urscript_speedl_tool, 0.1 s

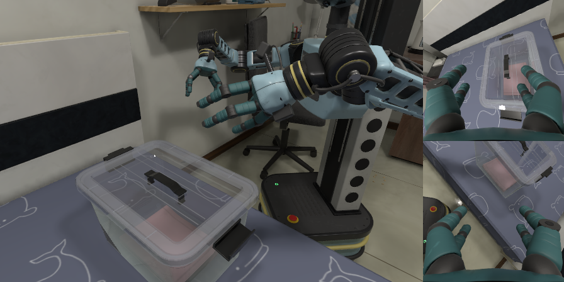R -33 306 931, -10 76 -64, -96 -25 -14, 87, tips 19 -52 132, 19 51 132, -19 51 132, -19 -51 132. L 21 197 464, -81 53 26, 53 46 71, 90, tips 19 54 131, 19 -53 132, -19 -53 132, -19 53 132. Camera 833, 0 47 88, 100 0 0

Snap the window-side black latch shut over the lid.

speedl(in_tool([0.039, 0.056, 0.154, -0.42, -0.35, -0.50]), a=5) # right
rq_move(44) # right
set_thumb([0.000, 0.000, 0.000]) # right
set_index([0.000, 0.000, 0.000]) # right
set_middle([0.000, 0.000, 0.000]) # right
set_ring([0.000, 0.000, 0.000]) # right
speedl(in_tool([-0.213, 0.049, -0.028, -0.23, 0.32, 0.85]), a=5) # left
rq_move(45) # left
set_thumb([0.000, 0.000, 0.000]) # left
set_index([0.000, 0.000, 0.000]) # left
set_middle([0.000, 0.000, 0.000]) # left
set_ring([0.000, 0.000, 0.000]) # left
